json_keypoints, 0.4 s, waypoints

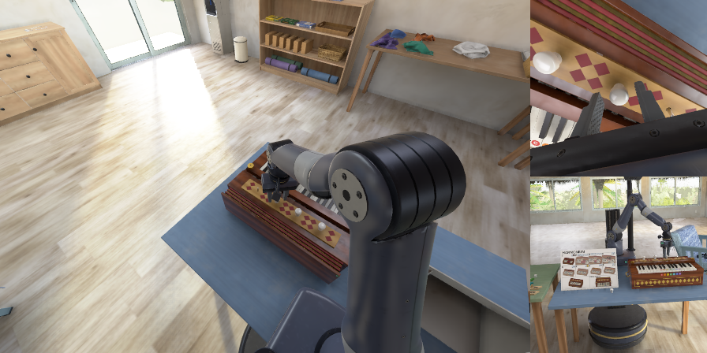R 329 396 182, 0 0 -100, -71 71 0, 44. Base. Camera 1 201 775, 50 38 -78, 61 -79 0
{"arm": {"points": [328.6, 395.7, 302.3, 351.6, 373.6, 182.3, 306.2, 418.8, 182.3]}, "base": [0.0, 0.0, 0.000]}

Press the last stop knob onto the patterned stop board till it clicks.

{"arm": {"points": [328.1, 396.2, 315.7, 351.2, 373.9, 195.7, 305.6, 419.3, 195.7]}, "base": [-0.1, 0.0, 0.000]}
